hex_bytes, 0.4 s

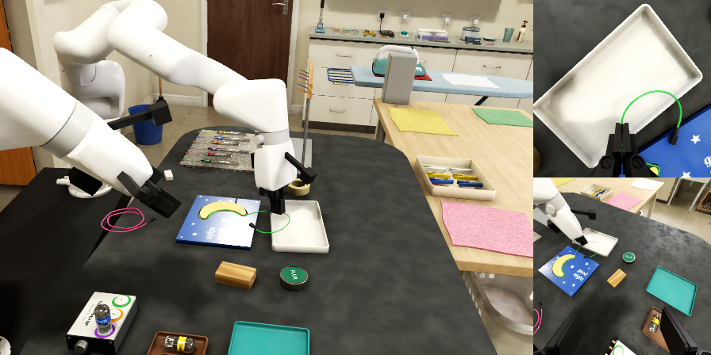R -145 331 601, 63 71 32, 45 0 -89, 89. L 53 515 906, 13 98 -12, -64 -1 -77, 1. Camera 1412, 2 44 90, 100 -5 0

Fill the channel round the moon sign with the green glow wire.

80080080080080080000073B7537DE8A280448AFFF
